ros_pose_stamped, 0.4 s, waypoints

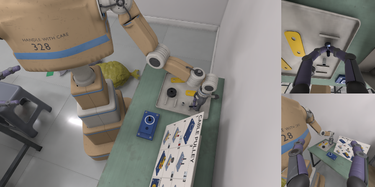R 301 -115 522, -13 99 -7, 99 13 0, 126, tips 0 -74 146, 0 74 147. L 281 583 27, -5 -13 -99, 96 -28 -1, 4, tips 0 11 146, 0 -10 146. Base. Camera 735 254 993, -54 4 -84, 20 98 -8
right_pose: {position: {x: 0.3011, y: -0.1152, z: 0.5223}, orientation: {x: -0.482, y: -0.550, z: -0.451, w: 0.512}}
right_gripper: {position: 0.1261}
right_thumb: {thumb_x: 0.0000, thumb_y: -0.0744, thumb_z: 0.1461}
right_index: {index_x: 0.0000, index_y: 0.0736, index_z: 0.1467}
left_pose: {position: {x: 0.2808, y: 0.5830, z: 0.0269}, orientation: {x: 0.798, y: 0.599, z: -0.060, w: 0.040}}
left_gripper: {position: 0.0044}
left_thumb: {thumb_x: 0.0000, thumb_y: 0.0105, thumb_z: 0.1458}
left_index: {index_x: 0.0000, index_y: -0.0105, index_z: 0.1464}
base: {forward: 0.0000, left: 0.0000, turn_left: 0.000}

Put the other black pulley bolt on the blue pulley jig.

right_pose: {position: {x: 0.3010, y: -0.1153, z: 0.5223}, orientation: {x: -0.482, y: -0.550, z: -0.451, w: 0.512}}
left_pose: {position: {x: 0.2783, y: 0.5862, z: 0.0264}, orientation: {x: 0.859, y: 0.507, z: -0.062, w: 0.034}}
left_gripper: {position: 0.0000}
left_thumb: {thumb_x: 0.0000, thumb_y: 0.0023, thumb_z: 0.1422}
left_index: {index_x: 0.0000, index_y: 0.0021, index_z: 0.1413}
base: {forward: 0.0003, left: 0.0001, turn_left: 0.000}
